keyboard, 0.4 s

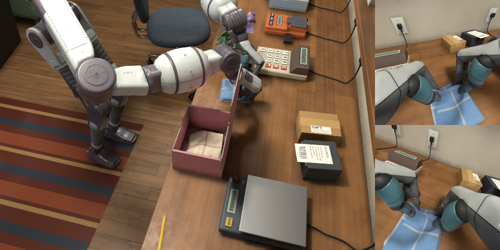R 229 961 1010, -9 95 28, 96 16 -24, 0, tips 21 46 154, 25 64 155, 9 56 79. L 245 959 1091, -24 90 -38, -96 -15 23, 0, tips 19 -51 154, 24 -69 156, 9 -56 78. Base. Camera 1743, 0 75 66, 100 0 0

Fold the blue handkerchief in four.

R> d9 f1 s2 l1 thumb -1 -19 6 index -3 23 7 middle 0 -2 10 L> d9 f1 s2 l1 thumb -2 25 6 index -4 -21 6 middle 0 0 12
